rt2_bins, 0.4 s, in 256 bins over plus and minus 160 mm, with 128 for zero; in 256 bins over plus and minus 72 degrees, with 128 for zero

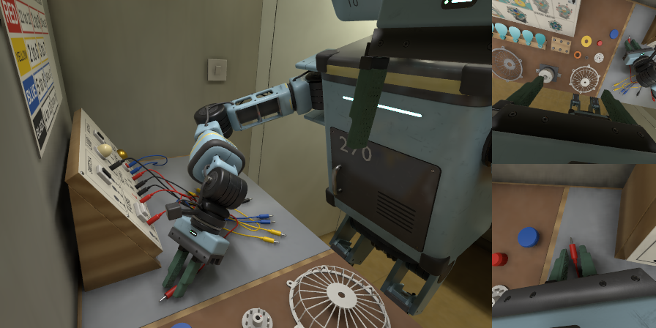R 540 -47 16, 57 22 -79, 38 -93 1, 22. L 398 220 369, 0 0 -100, 0 -100 0, 110. Base. Camera 621 319 441, -47 -79 -41, -87 48 7

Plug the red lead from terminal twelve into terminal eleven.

0 128 128 125 128 128 128 203 128 128 128 128 128 128 0 128 128 128
